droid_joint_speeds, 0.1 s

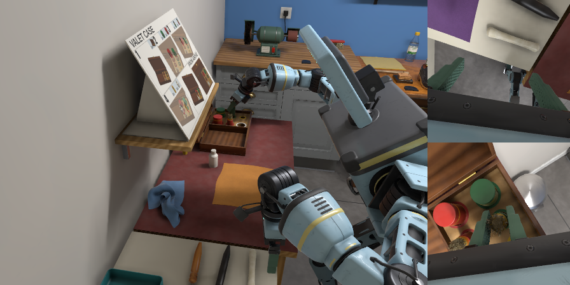R joints 130 88 -95 96 -108 68 -142, 525 -616 75, 45 -23 -87, -44 -90 1, 26. L joints 136 69 -86 123 103 -101 56, 417 322 130, -1 1 -100, 0 -100 -1, 110. Torso joints 308. Base. Camera 536 939 818, 4 -85 -52, -100 -6 2

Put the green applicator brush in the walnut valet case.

[-0.06, 0.01, -0.02, 0.00, 0.00, -0.09, -0.02, 0.99, 0.00, 0.00, 0.00, 0.00, 0.00, 0.00, 0.00, 0.00, 0.000, 0.000, 0.000, 0.00]
